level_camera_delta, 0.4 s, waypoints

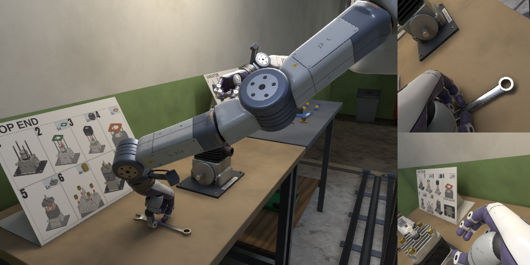R 102 217 1153, -15 57 -81, -98 0 19, 22, tips 15 28 125, 23 66 126, 7 65 125, -10 40 66, -22 39 59. L -100 471 728, -6 99 -11, -48 -12 -87, 3, tips 18 -33 107, 18 -57 107, 6 -44 65, -10 -41 58, -21 -40 53. Base. Camera 469, 0 29 96, 100 0 0

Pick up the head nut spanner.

R499500500500500500499t500501500i500500500m500499500r500500500l500500500 L500491500500500500497t501494496i501506497m500499498r499499498l500499498 B500500500
